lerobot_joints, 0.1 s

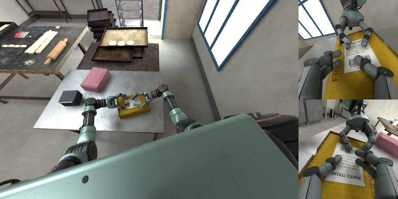R joints 14 0 68 70 -83 -30, 499 -14 89, 8 94 -34, 93 6 37, 29, tips 0 -23 145, 12 23 146, -12 23 147. L joints 20 3 59 74 -84 -32, 525 43 89, 7 -94 -34, -93 6 -36, 28, tips 0 23 145, 12 -22 147, -12 -22 147. Torso joints 801. Base. Camera 114 -18 747, 49 -14 -86, -28 -96 0
{"right_j1.pos": 13.7, "right_j2.pos": -0.4, "right_j3.pos": 67.6, "right_j4.pos": 70.3, "right_j5.pos": -82.6, "right_j6.pos": -29.5, "right_grip.pos": 23, "right_thumb_x.pos": 0.0, "right_thumb_y.pos": -22.9, "right_thumb_z.pos": 144.8, "right_index_x.pos": 11.5, "right_index_y.pos": 23.0, "right_index_z.pos": 146.4, "right_middle_x.pos": -11.5, "right_middle_y.pos": 23.2, "right_middle_z.pos": 146.5, "left_j1.pos": 19.7, "left_j2.pos": 2.7, "left_j3.pos": 59.1, "left_j4.pos": 73.6, "left_j5.pos": -83.7, "left_j6.pos": -32.2, "left_grip.pos": 22, "left_thumb_x.pos": 0.0, "left_thumb_y.pos": 22.8, "left_thumb_z.pos": 145.0, "left_index_x.pos": 11.5, "left_index_y.pos": -22.5, "left_index_z.pos": 146.7, "left_middle_x.pos": -11.5, "left_middle_y.pos": -22.3, "left_middle_z.pos": 146.5, "t1.pos": 801.1, "forward.pos": 0.0, "left.pos": 0.0, "turn_left.pos": 0.0}

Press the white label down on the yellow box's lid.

{"right_j1.pos": 13.9, "right_j2.pos": 2.0, "right_j3.pos": 66.8, "right_j4.pos": 72.0, "right_j5.pos": -83.4, "right_j6.pos": -30.3, "right_grip.pos": 32, "right_thumb_x.pos": 0.0, "right_thumb_y.pos": -34.0, "right_thumb_z.pos": 146.7, "right_index_x.pos": 11.5, "right_index_y.pos": 23.3, "right_index_z.pos": 146.5, "right_middle_x.pos": -11.5, "right_middle_y.pos": 23.1, "right_middle_z.pos": 146.6, "left_j1.pos": 19.9, "left_j2.pos": 2.7, "left_j3.pos": 58.3, "left_j4.pos": 73.1, "left_j5.pos": -83.2, "left_j6.pos": -33.0, "left_grip.pos": 26, "left_thumb_x.pos": 0.0, "left_thumb_y.pos": 26.3, "left_thumb_z.pos": 146.5, "left_index_x.pos": 11.5, "left_index_y.pos": -22.6, "left_index_z.pos": 146.6, "left_middle_x.pos": -11.5, "left_middle_y.pos": -22.4, "left_middle_z.pos": 146.5, "t1.pos": 800.3, "forward.pos": -0.1, "left.pos": -0.1, "turn_left.pos": 0.0}
